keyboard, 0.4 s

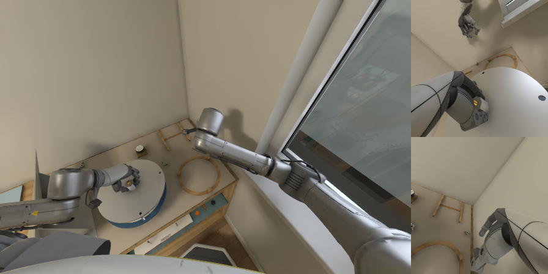R -11 545 467, 0 100 0, -12 0 99, 17, tips 16 28 122, 18 74 123, 7 47 80, -11 43 71. L -310 614 264, 0 100 1, -59 1 -81, 25, tips 15 -29 134, 25 -69 135, 6 -71 135, -12 -47 60. Base. Camera 1629, 0 76 65, 100 0 0

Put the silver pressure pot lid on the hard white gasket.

R> x1 L> a2 s7 x15
